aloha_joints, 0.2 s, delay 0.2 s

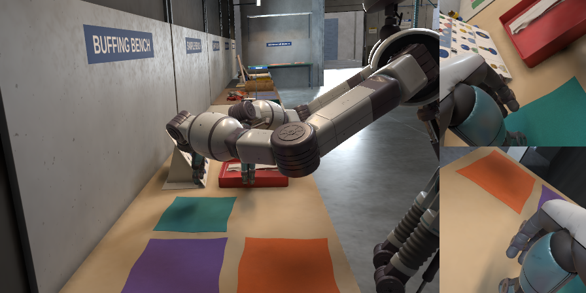R joints 77 15 -66 96 78 -75 -34, 581 199 117, -1 -1 -100, -24 97 -1, 33, tips 22 31 154, 30 85 154, 6 85 154. L joints 78 46 -56 82 96 -70 -53, 772 240 119, 1 -1 -100, -23 97 -1, 33, tips 21 -31 153, 30 -85 154, 6 -85 155. Torso joints 490. Base. Camera 208 1539 586, 33 -91 -24, -94 -33 -5
[1.363, 0.811, -0.979, 1.435, 1.671, -1.221, -0.923, 0.28, 0.021, -0.031, 0.153, 0.030, -0.085, 0.154, 0.006, -0.085, 0.155, 1.351, 0.255, -1.153, 1.674, 1.364, -1.305, -0.590, 0.28, 0.022, 0.031, 0.154, 0.030, 0.085, 0.154, 0.006, 0.085, 0.154, 0.490, 0.000, 0.000, 0.000]

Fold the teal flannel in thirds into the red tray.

[1.402, 0.778, -0.960, 1.193, 1.719, -1.292, -1.124, 0.28, 0.022, -0.032, 0.153, 0.030, -0.085, 0.155, 0.006, -0.084, 0.154, 1.394, 0.089, -1.172, 1.429, 1.352, -1.272, -0.667, 0.28, 0.022, 0.031, 0.153, 0.030, 0.085, 0.155, 0.006, 0.085, 0.154, 0.489, 0.000, 0.000, 0.000]
